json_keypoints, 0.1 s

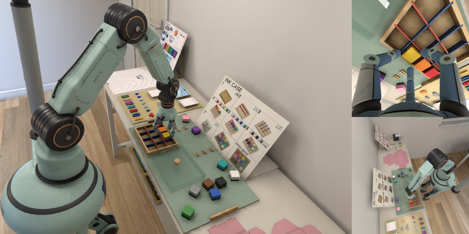R 420 149 60, 0 0 -100, -26 97 0, 51, tips 0 -32 147, 29 17 147, -29 17 147. Base. Camera 12 -705 836, 38 71 -59, 90 -44 4
{"arm": {"points": [419.2, 149.2, 180.2, 428.6, 115.3, 60.2, 410.6, 183.5, 60.3], "thumb": [0.0, -32.4, 146.5], "index": [29.2, 16.9, 147.1], "middle": [-29.2, 16.6, 147.1]}, "base": [0.0, 0.0, 0.000]}

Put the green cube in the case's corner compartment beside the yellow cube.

{"arm": {"points": [410.1, 115.9, 204.2, 420.0, 81.5, 84.2, 401.0, 150.8, 84.3], "thumb": [0.0, -34.0, 146.5], "index": [29.1, 16.8, 147.1], "middle": [-29.2, 17.0, 146.2]}, "base": [-0.2, -0.1, 0.000]}
